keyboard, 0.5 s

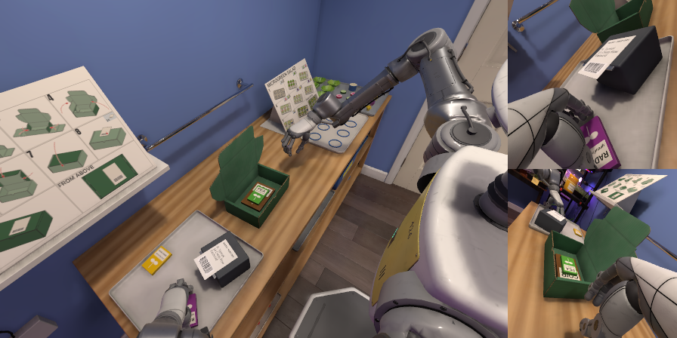R 138 639 764, -19 98 -8, -90 -21 -38, 27, tips 15 29 134, 25 72 136, 7 73 135, -11 72 131. L -227 742 196, -1 100 4, 25 4 -97, 104, tips 9 10 133, 24 -110 136, 7 -112 136, -11 -112 131. Base. Camera 762, -4 69 72, 100 5 0

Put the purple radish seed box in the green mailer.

R> x1 L> x7 thumb 1 -3 0 index 0 5 0 middle 0 4 0 ring 0 6 0
